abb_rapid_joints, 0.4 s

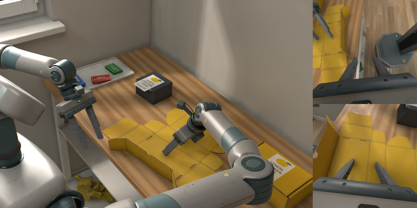R joints 93 27 -99 88 -71 57 -35, 660 0 19, 0 50 -87, 100 -1 0, 80. L joints 98 64 -92 136 -76 63 -20, 426 179 80, 2 -48 -88, -100 0 -2, 58. Torso joints 537. Base. Camera -234 -704 1034, 60 54 -59, 68 -73 3
T_ROB_R: MoveAbsJ [92.9,27.1,-99.0,88.3,-70.5,56.5,-34.9], vmax, fine, tool0;
T_ROB_R: g_MoveTo 80.5;
T_ROB_L: MoveAbsJ [97.7,64.4,-92.2,136.3,-76.2,63.4,-20.1], vmax, fine, tool0;
T_ROB_L: g_MoveTo 57.6;
Set_torso [537.1];
Set_base [0.0,0.0,0.0];

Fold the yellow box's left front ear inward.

T_ROB_R: MoveAbsJ [92.2,26.7,-99.6,88.2,-71.3,55.9,-34.8], vmax, fine, tool0;
T_ROB_R: g_MoveTo 82.1;
T_ROB_L: MoveAbsJ [90.6,62.0,-95.1,130.9,-80.6,58.6,-24.9], vmax, fine, tool0;
T_ROB_L: g_MoveTo 60.6;
